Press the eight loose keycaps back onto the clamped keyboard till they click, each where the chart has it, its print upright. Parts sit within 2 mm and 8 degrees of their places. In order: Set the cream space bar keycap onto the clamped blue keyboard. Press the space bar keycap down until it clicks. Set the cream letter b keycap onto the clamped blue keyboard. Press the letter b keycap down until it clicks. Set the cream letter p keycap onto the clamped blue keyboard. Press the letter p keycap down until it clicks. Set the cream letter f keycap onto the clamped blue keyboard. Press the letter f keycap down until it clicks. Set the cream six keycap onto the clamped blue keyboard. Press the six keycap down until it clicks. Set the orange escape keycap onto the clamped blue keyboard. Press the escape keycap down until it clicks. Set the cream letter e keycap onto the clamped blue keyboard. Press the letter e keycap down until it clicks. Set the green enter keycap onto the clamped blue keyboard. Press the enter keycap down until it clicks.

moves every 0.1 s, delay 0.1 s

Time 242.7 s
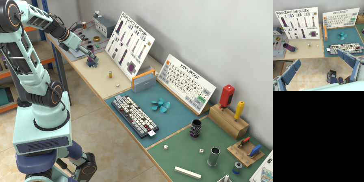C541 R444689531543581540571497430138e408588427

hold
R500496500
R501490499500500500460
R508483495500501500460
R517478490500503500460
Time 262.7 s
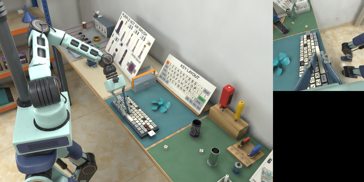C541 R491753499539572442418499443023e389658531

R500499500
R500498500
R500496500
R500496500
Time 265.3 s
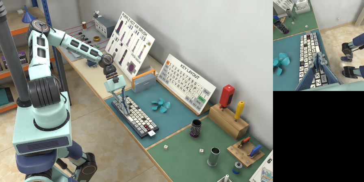C541 R492753499539572442418498443002e389658531

R512481485504485508500
R518484479505478511500
R522488476506473511500
R522493475506473510500
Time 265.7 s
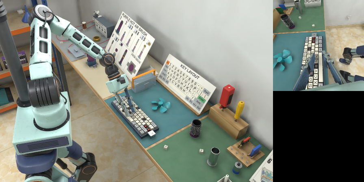C541 R498747492541581458436493423032e398638527

R521496476505473509500
R519498479505475506500
R517498481504478504500
R515498483504480503500
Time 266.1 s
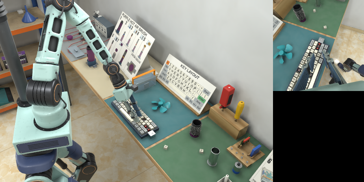C541 R506745482543588481471493404032e428610507

R516498483504480503500
R517498482504480501500e539485446
R516499482504480501500e533491450
R515500482504480501500
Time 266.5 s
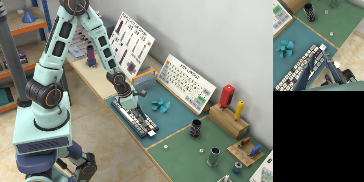C541 R513745475543590499502498400032e448601484

R519500479504478499500e529498448
R520500478504475498500e527502451
R521501476505473497500e527507451
R523501473506470495500e529513453
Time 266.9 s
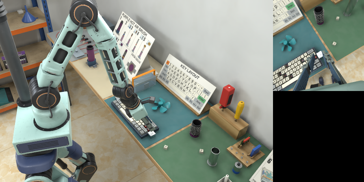C541 R521745467541589520536504407032e461600463

R524502471507469494500e531519456
R524503471507469492500e532525457
R522506473507471490500
R519507477506475490500
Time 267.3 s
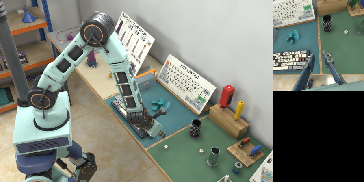C541 R532746455535581547574507433032e474607444

R515509482505481491500
R511510487504486493500
R508510492503491495500
R505508496502496497500
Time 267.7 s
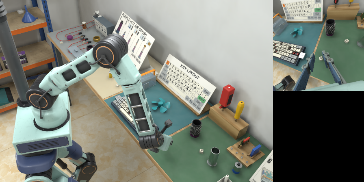C541 R538749448529573562590501456032e484619432

R502506498
hold
hold
hold
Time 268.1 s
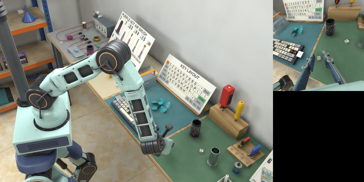C541 R539752447529572564591500458032e487623430

hold
hold
R499503502500499500500
R499507504
R499510505499499500500
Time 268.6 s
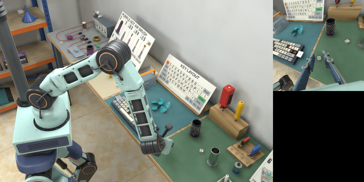C541 R539752448529572564591500459032e487623430

R499511504
R500511502
R500510501
R500508501
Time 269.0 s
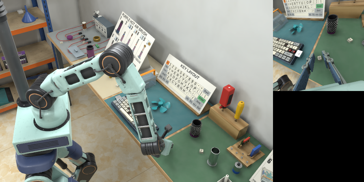C541 R539757449528572563591500459032e489626430

R500505501
R500502500
hold
R500500500500500500475
hold
